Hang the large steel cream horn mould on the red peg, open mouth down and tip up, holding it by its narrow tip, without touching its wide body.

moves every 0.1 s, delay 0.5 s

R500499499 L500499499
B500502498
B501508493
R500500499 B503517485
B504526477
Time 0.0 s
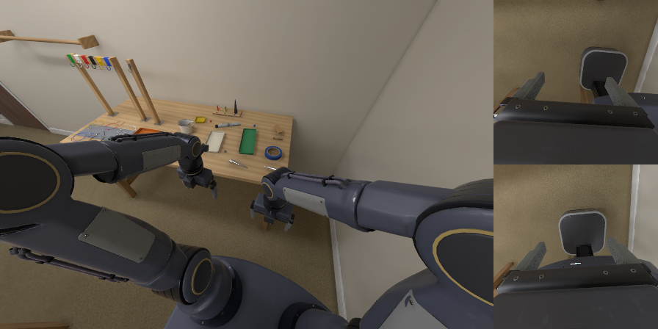C548 R521644314500600500593500462110e555537263 L457636340500600500593500462110e434537277

R499500500 B505534470
L499500499 B507541464
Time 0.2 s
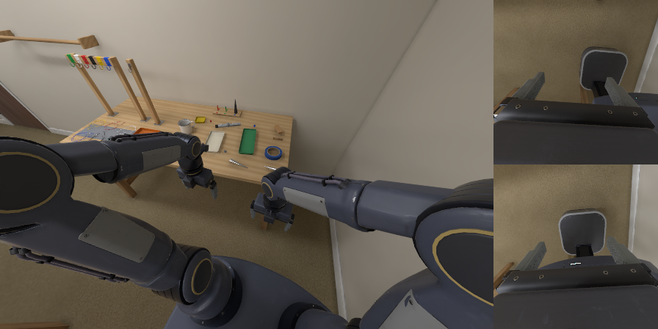C548 R521644315500600500593500462110e555537263 L457636341500600500593500462110e434537277

B508548458
B509553454
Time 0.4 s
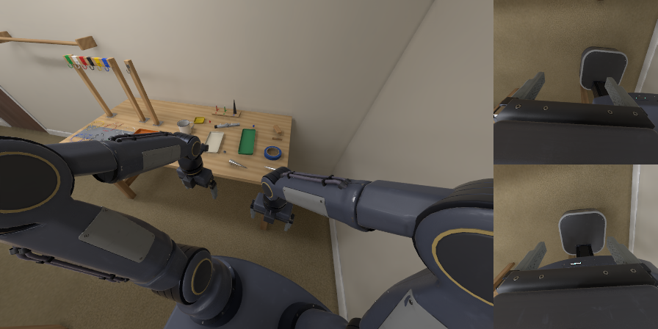C548 R521644315500600500593500462110e555537264 L457635341500600500593500463110e434537277

B510559449
B511562446
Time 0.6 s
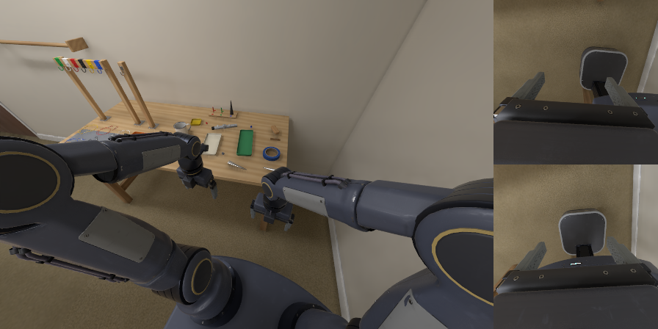C548 R521644315500600500593500462110e556537263 L457636341500600500593500462110e435537276

B512566442
B513568440
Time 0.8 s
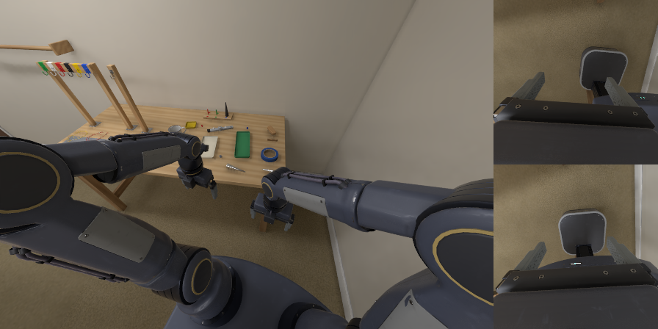C548 R521644315500600500593500462110e556537263 L457636340500600500593500463110e436537275

B513570438
B513568440
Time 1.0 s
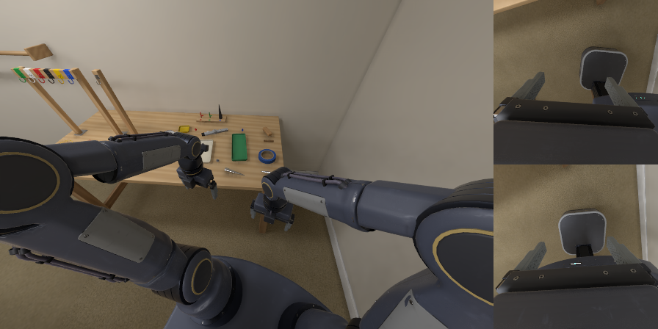C548 R521644315500600500593500462110e557537263 L457636340500600500593500462110e436537275

B513566441
B512565442
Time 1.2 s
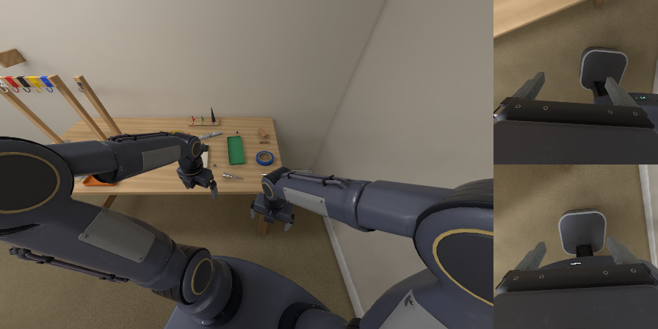C548 R521644315500600500593500462110e557537263 L457636340500600500593500462110e437537274

B511563445
B510559448
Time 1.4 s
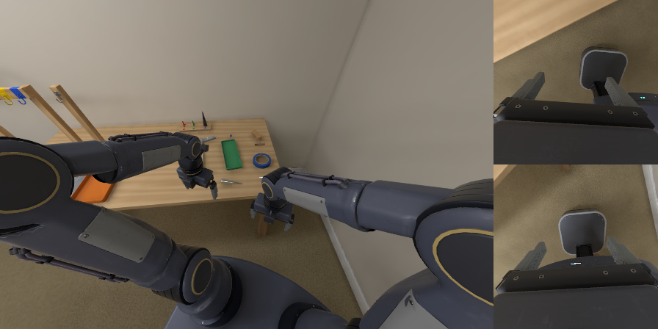C548 R521644315500600500593500462110e558537263 L457636340500600500593500462110e437537274

B510554453
B509548458
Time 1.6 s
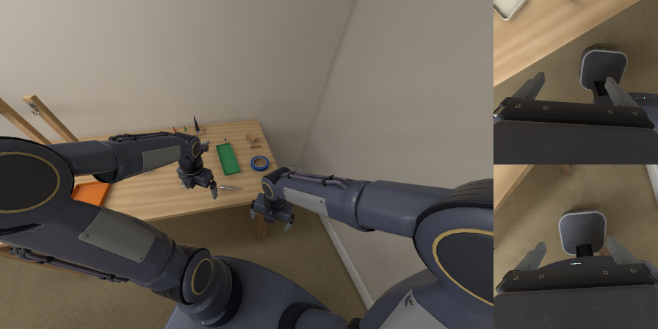C548 R521644315500600500593500462110e558537263 L457636340500600500593500462110e437537274

B507541464
B505533470
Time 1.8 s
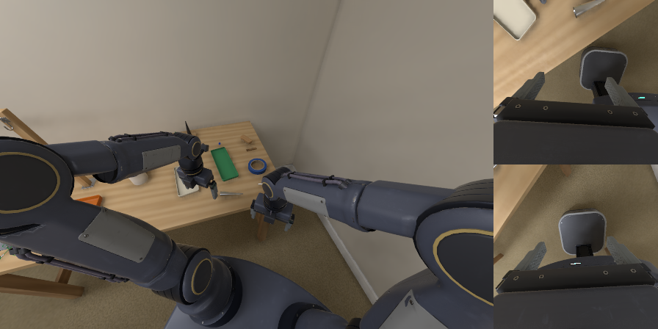C548 R521644314500600500593500462110e557537263 L457636340500600500593500462110e437537274

B503524479
B502517486
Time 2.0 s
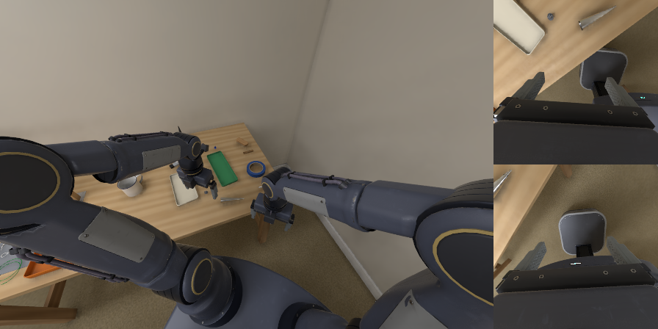C548 R521644314500600500593500462110e558537263 L457636340500600500593500463110e437537274

B501509493
hold
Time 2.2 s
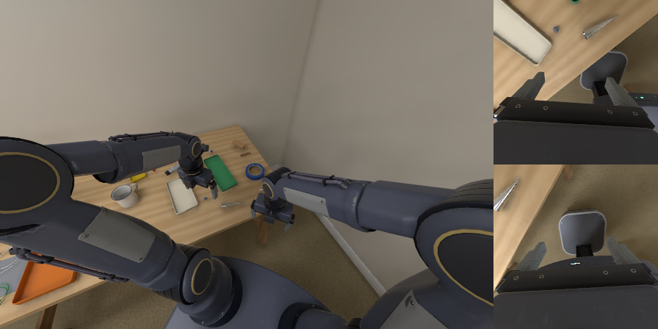C548 R521644314500600500593500462110e557537263 L457636340500600500593500462110e436537275

hold
hold
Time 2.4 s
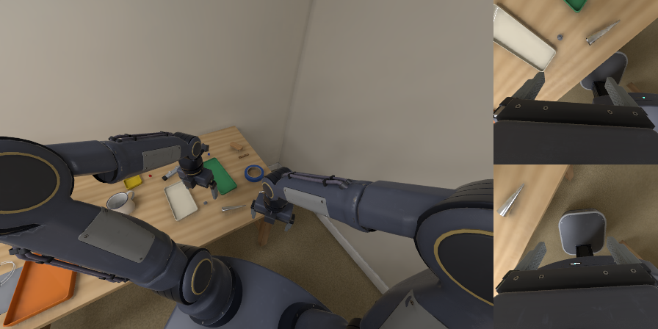C548 R522644314500600500593500462110e557537263 L458636340500600500593500462110e436537276

hold
hold
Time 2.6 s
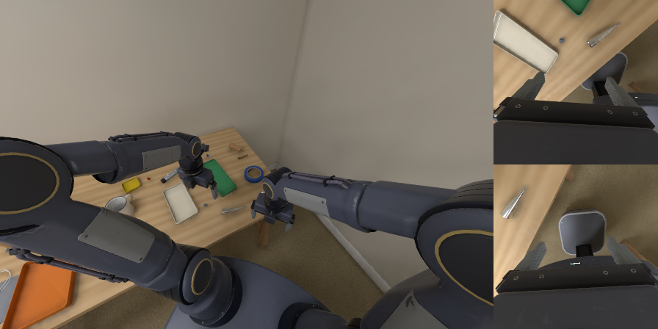C548 R521644314500600500593500462110e556537263 L458636340500600500593500462110e435537276

hold
L506504500498503502460
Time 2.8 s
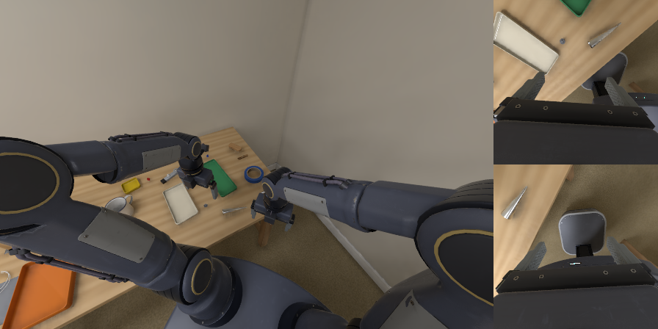C548 R521644314500600500593500462110e555537263 L457636340500600500593500462110e434537277

L513510501496507505460
L519515503494510507460
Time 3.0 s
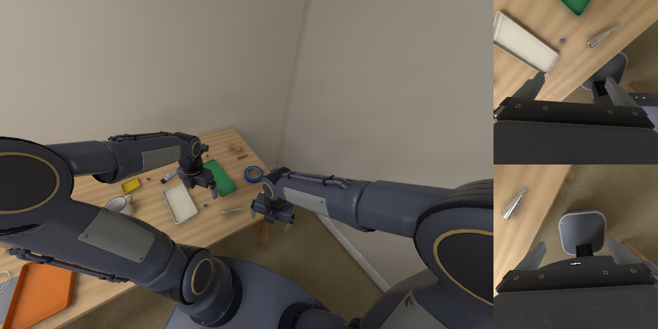C548 R521644314500600500593500462110e555537263 L457636340500600500593500462110e434537277

L522517504493512508500
L523519504492513509460
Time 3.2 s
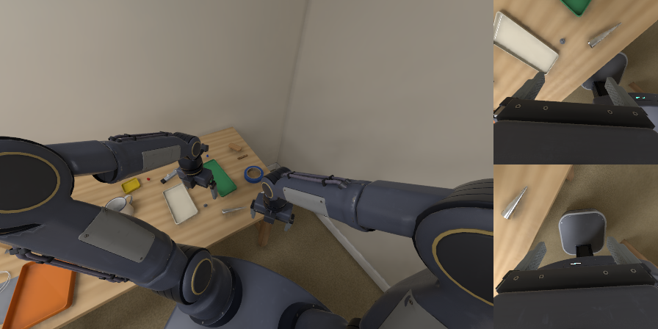C548 R521644314500600500593500462110e555537263 L457636340500600500593500463110e434537277

L523518504493513509460
L524518504493513509469
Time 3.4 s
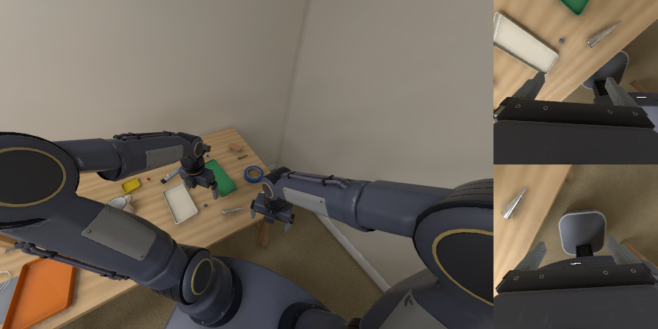C548 R521644315500600500593500462110e555537264 L459637341498600498592501460110e435537279

L523518504493512509500
L523518505492513509500
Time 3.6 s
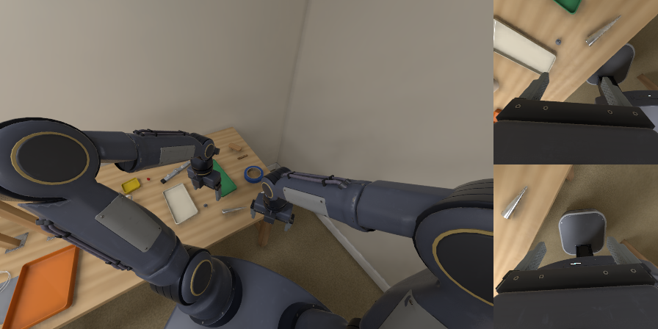C548 R521644314500600500593500462110e555537263 L463641342492599493588504452087e437537287

L523518505492513508500
L523519505492513508500
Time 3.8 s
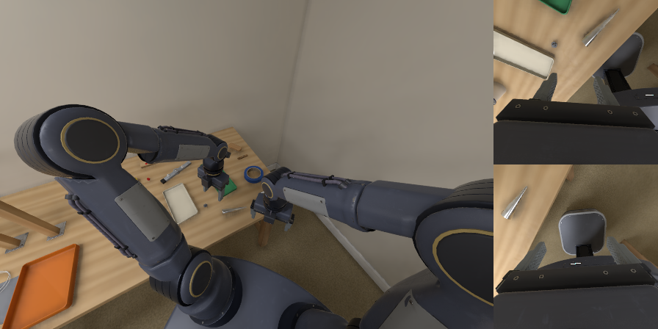C548 R521644314500600500593500462110e555537263 L468645343484598488582506443058e441538297

L522519504493512509500
L522519505493513509500
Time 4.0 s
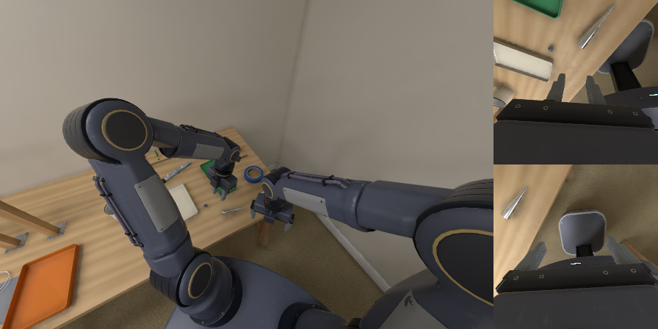C548 R521644314500600500593500462110e555537263 L473649344476596485576509435034e446540306

L522519505492513509500
L521520505492513509500
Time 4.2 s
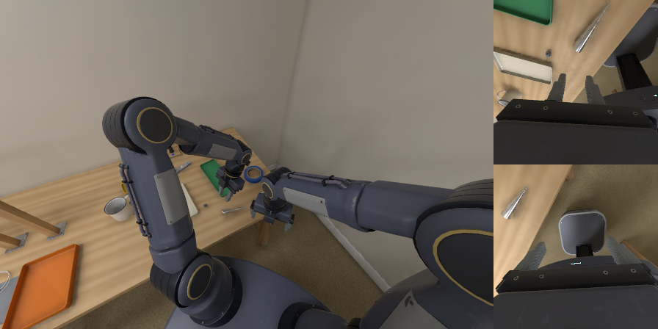C548 R521644314500600500593500462110e555537263 L478653345468593481569509428034e453544315

L519520505493512509500
L518522505493513508500
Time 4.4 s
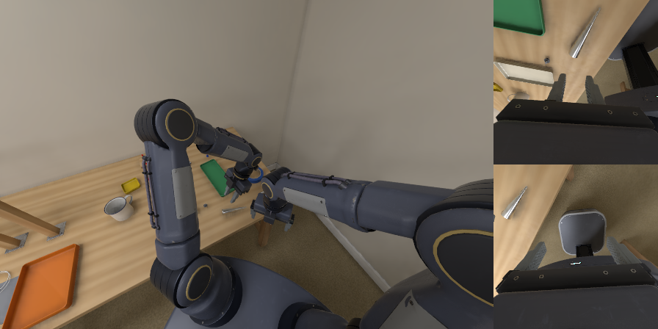C548 R521644314500600500593500462110e555537263 L483658346461590479561508421034e460548322

L516522505493513508500
L512519503494510507500
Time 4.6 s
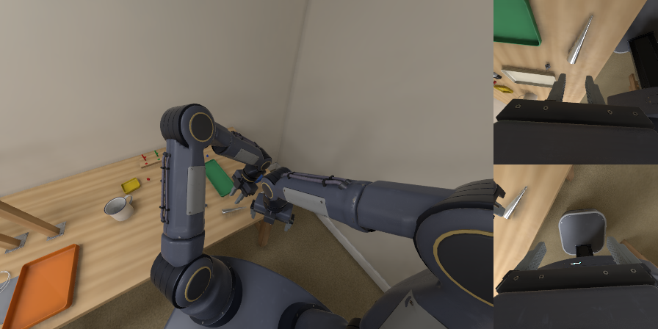C548 R521644314500600500593500462110e555537263 L487662348452585478552508415034e468554328

L506513501497506504500
L502506500499503502500
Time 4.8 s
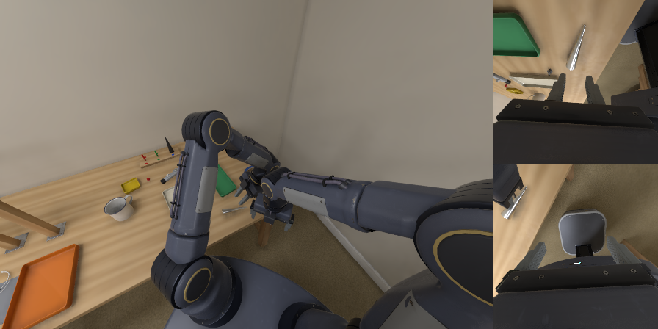C548 R521644314500600500593500462110e555537263 L492666349445580478544506410034e477560333

hold
hold
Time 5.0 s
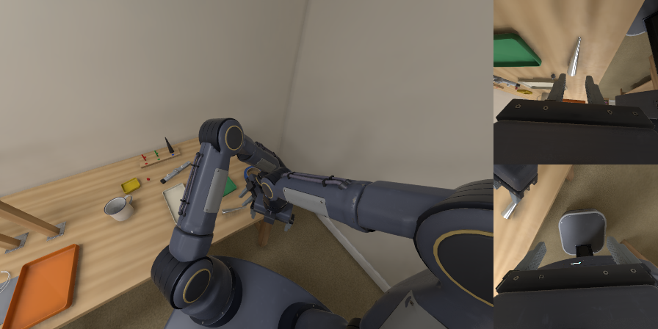C548 R521644314500600500593500462110e554537263 L495671350438575479534503406034e484567337

hold
hold
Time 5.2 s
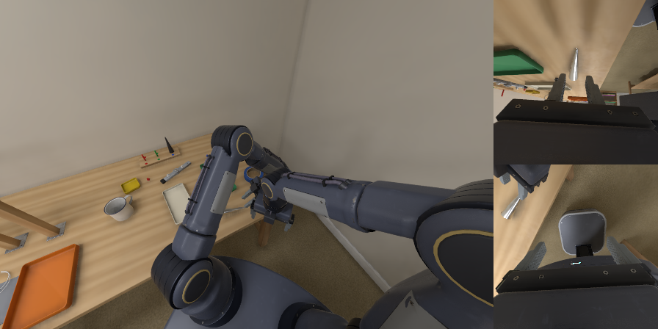C548 R521644314500600500593500462110e554537263 L498675351433571481528500404034e490573339

hold
L500499499
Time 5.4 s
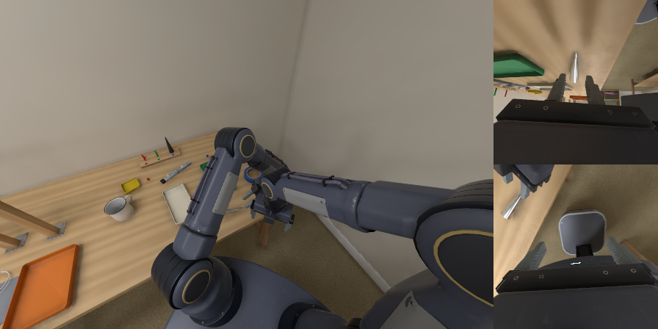C548 R521644314500600500593500462110e554537263 L498676351432570481526500404034e492575339

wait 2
L497504499
L494511499500499500500
L492516498499498500500
L492518498
L493515498500499499500
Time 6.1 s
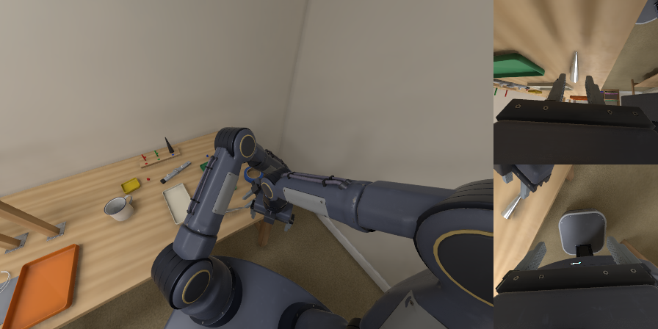C548 R521644314500600500593500462110e554537263 L498676351432571481527500404034e492575339

L495512497
L497508498
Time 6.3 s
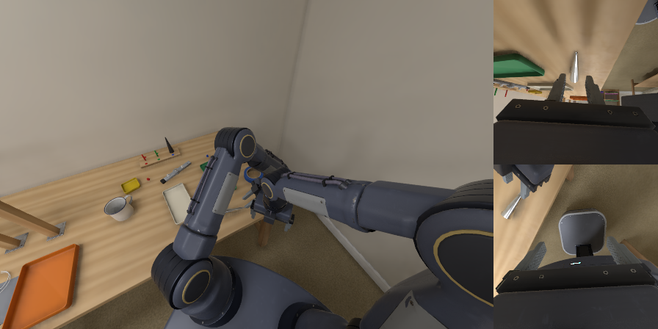C548 R521644314500600500593500462110e554537263 L498677351432571481527500404034e492575339

L498505498
L499502499
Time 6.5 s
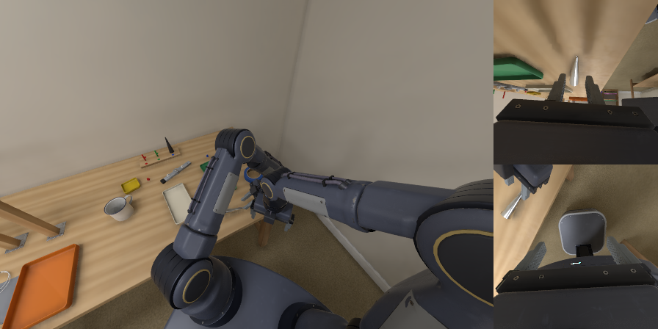C548 R521644314500600500593500462110e554537263 L496680351432570480528500404034e492578341

hold
hold
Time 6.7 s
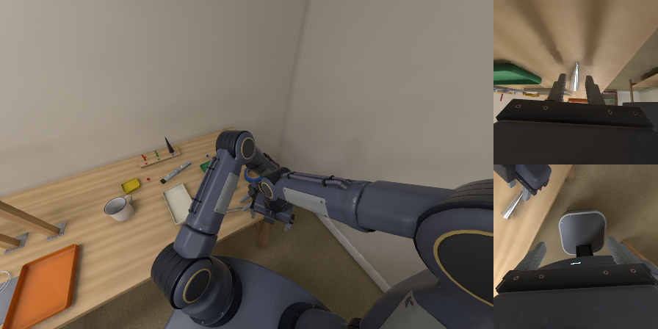C548 R521644314500600500593500462110e554537263 L494684351432571479529499404034e492580342

hold
L500499499500500500465
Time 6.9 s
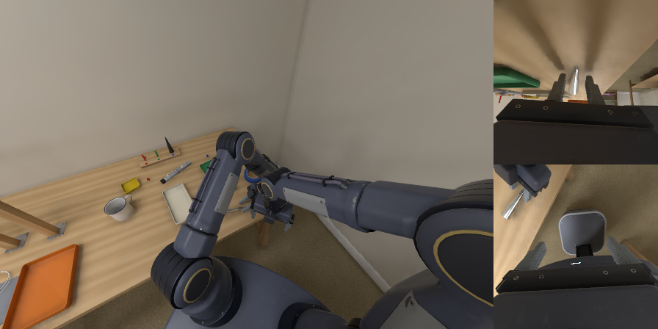C548 R521644314500600500593500462110e555537263 L494686351433571479529499404034e492581342

hold
hold
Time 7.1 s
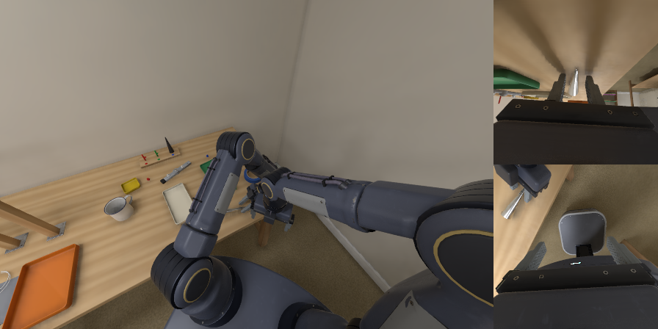C548 R521644314500600500593500462110e555537263 L493687350433571479529499404034e492581342

hold
hold
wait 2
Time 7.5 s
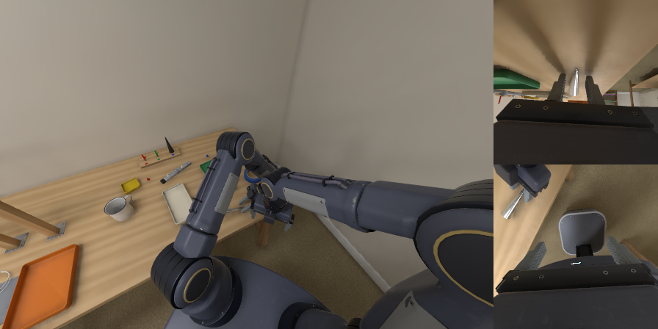C548 R521644314500600500593500462110e555537263 L493687350433571479529499404034e492581342

hold
hold
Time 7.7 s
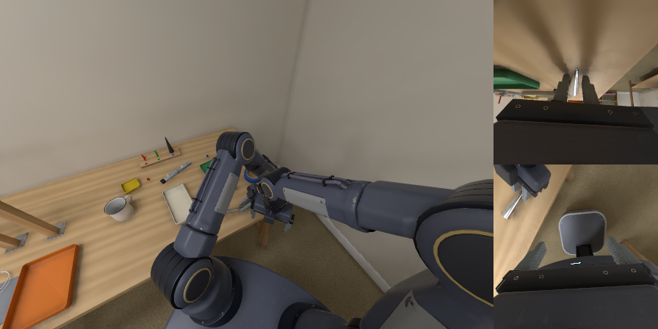C548 R521644314500600500593500462110e554537263 L493687350433571479529499404015e492581342

hold
L497487502503498499500
L493473507507495497500
L488461511510493495500
L483456514511492495500
L476458519512491494500
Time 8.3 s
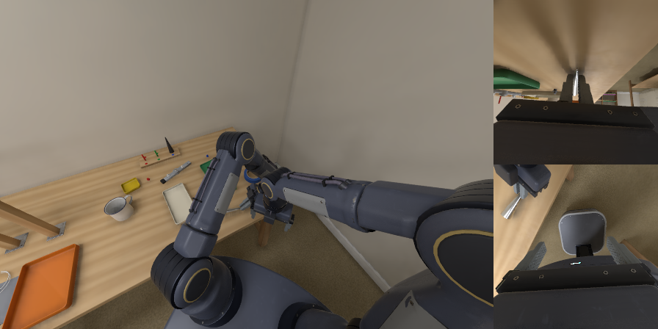C548 R521644314500600500593500462110e554537263 L493687350433571479529499404008e492581342

L470464523512491494500
L464472526512490494500
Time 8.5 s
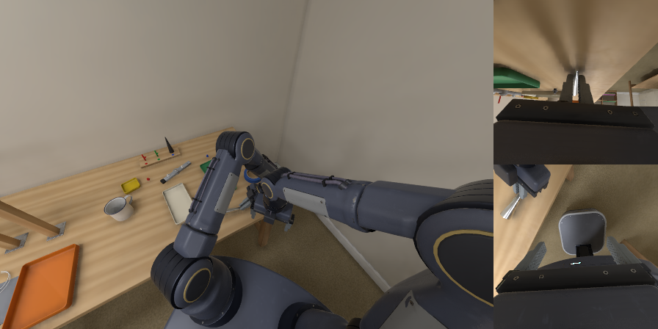C548 R521644314500600500593500462110e554537263 L493685351433572480530501405008e491579342

L460481527512491494500
L457486529513491494500e465487489
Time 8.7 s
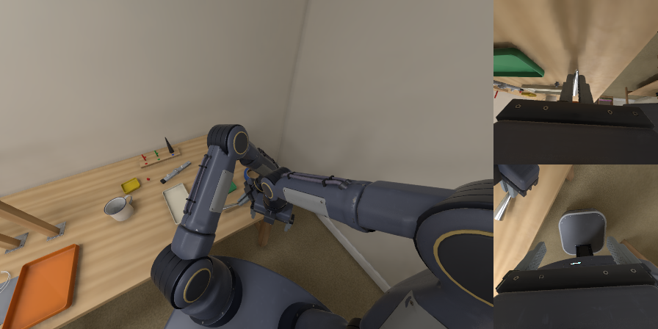C548 R521644314500600500593500462110e554537263 L490677353437576482535506406008e486571339

L456488529514490494500
L456489528514490494500
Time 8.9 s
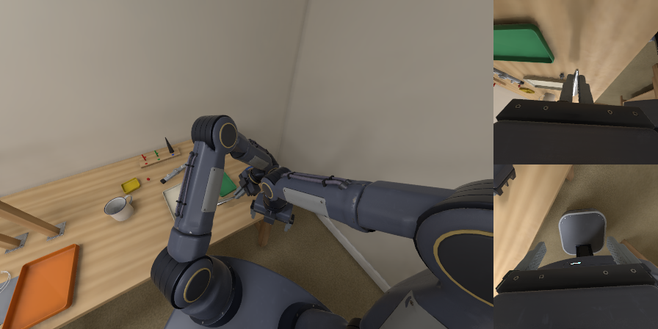C548 R521644314500600500593500462110e554537263 L486668358442580485541513410008e478562335

L455489528514491494500
L455490527513491494500
